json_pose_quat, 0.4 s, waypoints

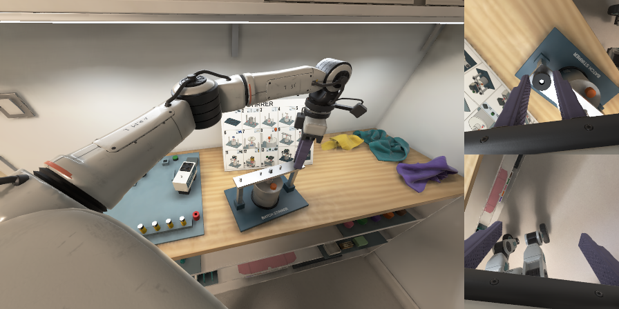R 360 -280 1129, 0 0 -100, -43 -90 0, 128. L 582 68 1017, 0 0 -100, -98 -22 0, 38. Base. Head 33 40. Camera 141 46 1363, 64 42 -64, 54 -84 0
{"right": {"position": [0.360, -0.280, 1.129], "rotation": [0.000, -0.976, 0.219, 0.000], "gripper": 0.128}, "left": {"position": [0.582, 0.068, 1.017], "rotation": [0.000, -0.781, 0.624, -0.001], "gripper": 0.038}, "base": [0.000, 0.000, 0.000], "head": [0.575, 0.698]}

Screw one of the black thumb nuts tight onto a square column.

{"left": {"rotation": [0.000, -0.779, 0.628, -0.001], "gripper": 0.000}}
